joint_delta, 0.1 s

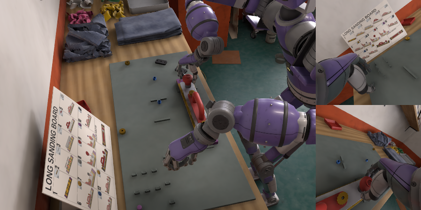R joints 135 27 -119 127 71 -97 151, 429 -123 90, 0 0 -100, 61 -79 0, 45, tips 14 14 124, 24 74 125, 6 74 125, -10 42 57. L joints 136 70 -108 99 75 -55 35, 574 350 159, 0 0 -100, -100 1 0, 38, tips 15 -20 124, 24 -73 125, 6 -73 125, -10 -40 66. Torso joints 398. Base. Camera 695 856 915, -9 -71 -70, -98 19 -7

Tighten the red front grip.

R541581444590336626274511t500494500i500508500m500507500r500499505 L500500500500500499500500t500500500i500500500m500500500r500500500 B500500500
